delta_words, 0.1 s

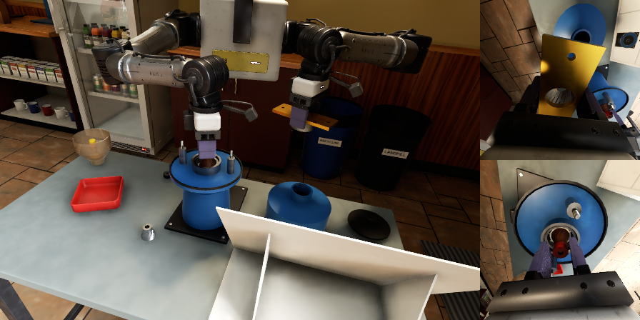R -58 338 568, 0 100 0, 19 0 -98, 32. L 179 276 639, 0 100 0, -61 0 -79, 58. Camera 552, 3 54 84, 100 -6 0

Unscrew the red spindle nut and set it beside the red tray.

R down 2 L up 1 close 11
